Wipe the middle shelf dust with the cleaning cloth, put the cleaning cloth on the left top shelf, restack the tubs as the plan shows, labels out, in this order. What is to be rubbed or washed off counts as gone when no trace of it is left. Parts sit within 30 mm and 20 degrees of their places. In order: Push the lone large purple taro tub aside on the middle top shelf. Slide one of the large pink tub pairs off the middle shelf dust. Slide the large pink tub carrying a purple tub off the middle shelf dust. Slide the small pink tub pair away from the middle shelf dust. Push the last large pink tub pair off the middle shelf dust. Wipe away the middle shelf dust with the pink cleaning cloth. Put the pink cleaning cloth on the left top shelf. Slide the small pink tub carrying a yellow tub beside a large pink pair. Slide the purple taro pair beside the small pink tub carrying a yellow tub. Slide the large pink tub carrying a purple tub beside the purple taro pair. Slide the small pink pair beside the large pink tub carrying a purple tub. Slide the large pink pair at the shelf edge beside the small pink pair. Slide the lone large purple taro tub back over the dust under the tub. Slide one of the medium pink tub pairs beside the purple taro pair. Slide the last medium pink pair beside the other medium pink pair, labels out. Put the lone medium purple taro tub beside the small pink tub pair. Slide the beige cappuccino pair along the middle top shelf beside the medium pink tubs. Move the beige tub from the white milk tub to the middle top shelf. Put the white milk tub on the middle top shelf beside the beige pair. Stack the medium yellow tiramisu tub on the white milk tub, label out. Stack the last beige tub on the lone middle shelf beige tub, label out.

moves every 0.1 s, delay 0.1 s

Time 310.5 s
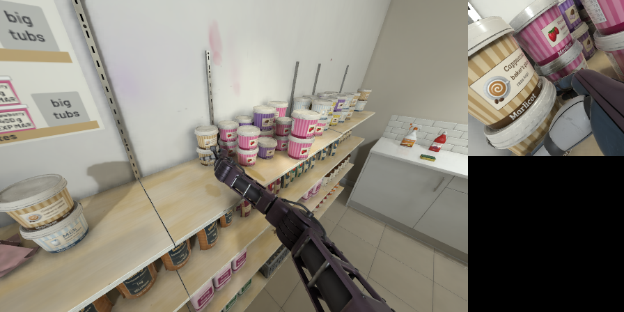C528 R477580404423524560561500579080t513484600i517593603m503595603r490595599l476593582e543585313 E489528

R514492473500502499500t500497498i500506496m500504497r500504498l500504497
R516487466500502499500t500496498i500506496e527504495
R519481460500502499500i500506496e531501494
R524474461e535496494
R529470466501498500500e536492493
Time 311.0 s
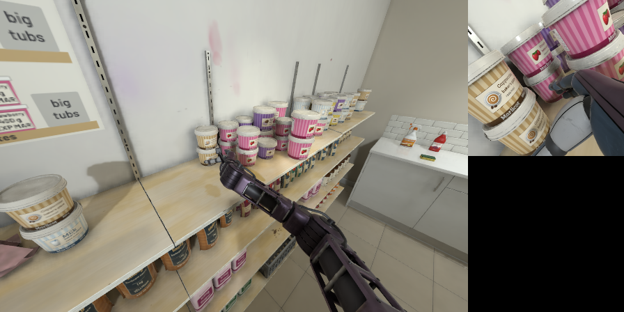C528 R485575390426525563564499576080t513481599i517595601m503599600r490598597l477596580e556589311 E489528

R531468473500497501500e536488493
R530469477500497501500e535486492
R524475483500497501500
R517482488
R508490493
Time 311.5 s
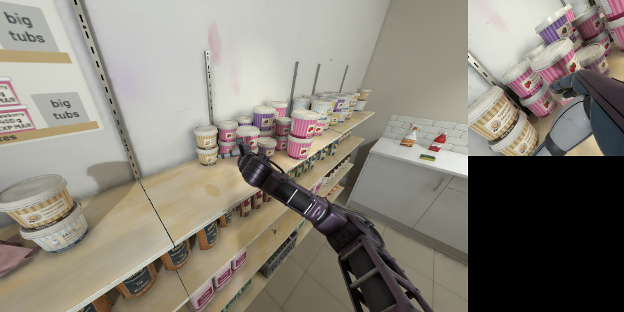C528 R499561378424524560562500578080t513480599i517596601m503599600r490599597l477596580e571584308 E489528

hold
hold
hold
hold
B499501500
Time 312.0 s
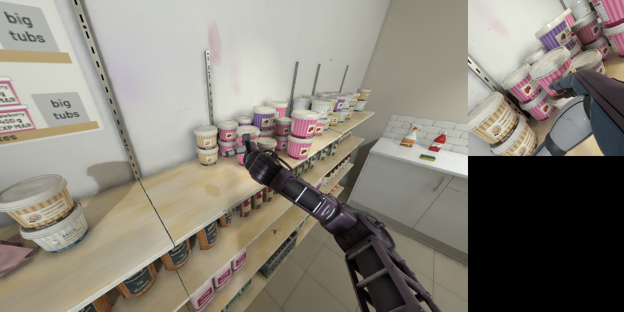C528 R502559376423524560561500579080t513480599i517596601m503599600r490599597l476596580e574582307 E489528

B496505503
R499499498 B490512507
B483521513
B476530518
B469539523
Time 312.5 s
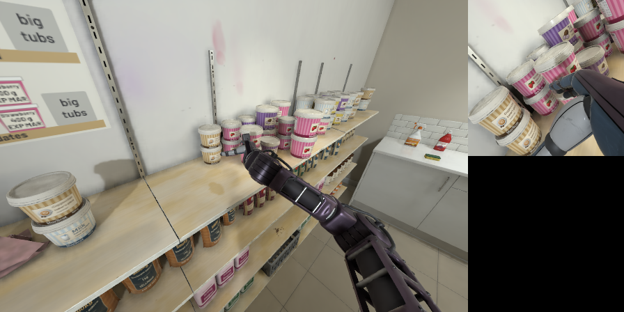C528 R501559376423524559561500579080t513480599i517596601m503599600r490599597l476596580e572582306 E489528

R496498496500500500500 B463545526
B459550530
B457552531
B455554533
B455553532
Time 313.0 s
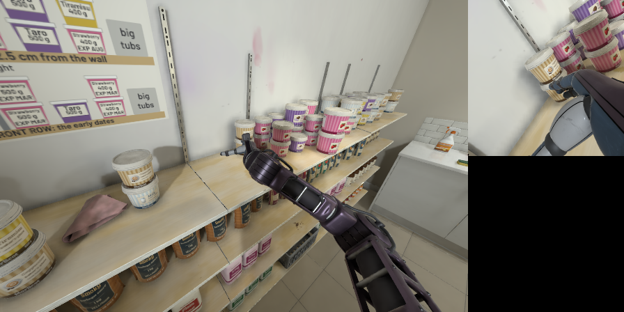C528 R502559376423524559561500579080t513480599i517596601m503599600r490599597l476596580e574582307 E489528

B457552531
B460549529
R500500499 B464544527
B469537523
B475530518
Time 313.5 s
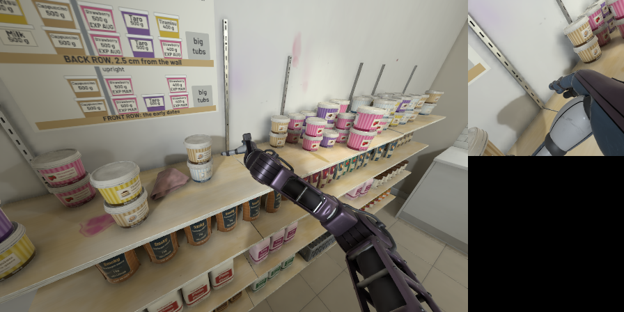C528 R502559376423524559561500579080t513480599i517596601m503599600r490599597l476596580e575582308 E489528

B483521512
B490512507
hold
hold
hold
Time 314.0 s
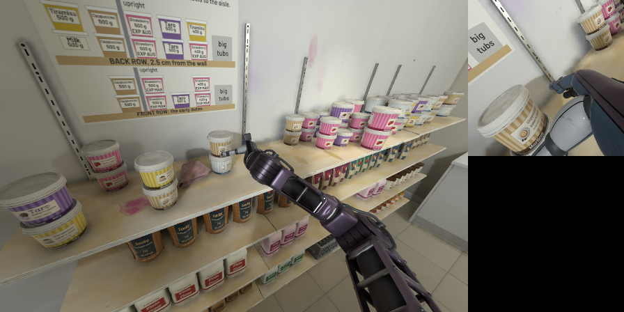C528 R502559376423524560561500579080t513480599i517596601m503599600r490599597l476596580e575582308 E489528

hold
hold
hold
hold
hold
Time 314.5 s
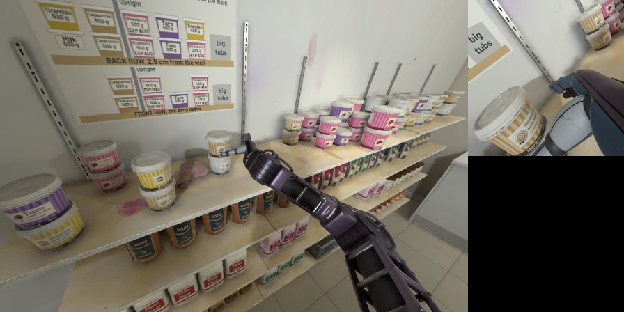C528 R502559376423524559561500579080t513480599i517596601m503599600r490599597l476596580e574582308 E489528

hold
hold
hold
R497501505501500501500
R495504514501500502500
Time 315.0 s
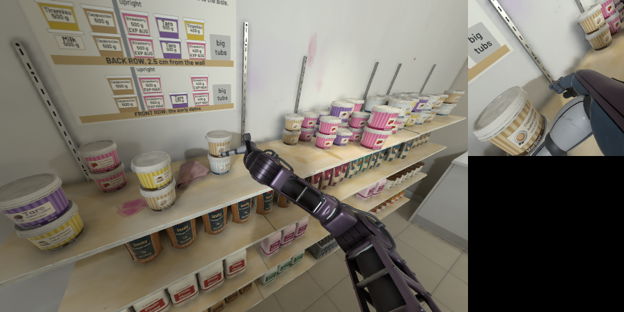C528 R502559376423524559561500579080t513480599i517596601m503599600r490599597l476596580e574582307 E489528

R487505522501501502500
R478504525501501501500
R471502524
R471500520501500500500t500505503i500494503m500495503r500495503l500495503
R477499514t500506503i500489504e478495508
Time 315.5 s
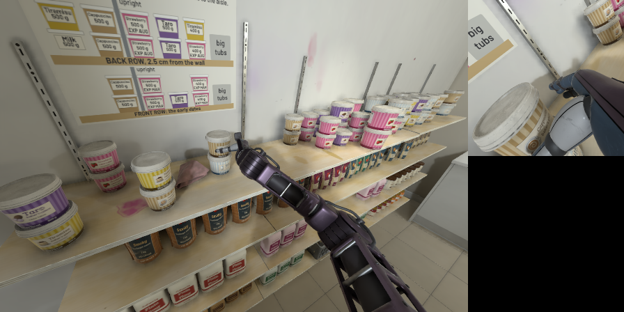C528 R495561386423522560561501579080t513480599i517596601m503599600r490599597l476596580e565584311 E489528

R484499508t500506503m500495503r500495503l500496503
R492498504t500507503m500495503r500495503l500495504
Ri501503499m500495502r500495502
Rt500501500m500495502r500495501
Rt501499499m500495501r500495500l500496502
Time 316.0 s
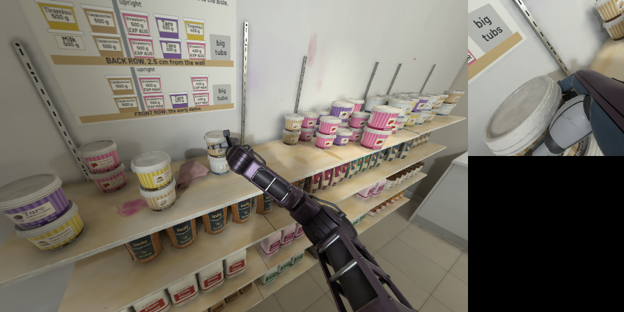C528 R488561391423521560562500579080t512486602i517584606m503591604r490591602l477589585e557582313 E489528

Rr500494500l500497502
Rm500495500r500494500
Rm500495500r500494500l499500500
Rt500499500m500495500r500494500l500497501
Rm500495500r500494500l500496502
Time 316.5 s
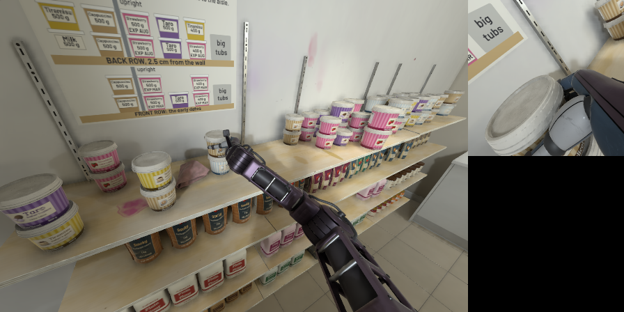C528 R488561391423521560562500579080t513486601i518587605m503584605r490582602l477585587e557582313 E489528

Rm500495500r500494500l500495502
Rm500495500r500499500l500495502
Rt500506502i500497501m500499500l499500500
Rt500520504i500490502m500496500l499503499
Rt501533504i499483503m500492500
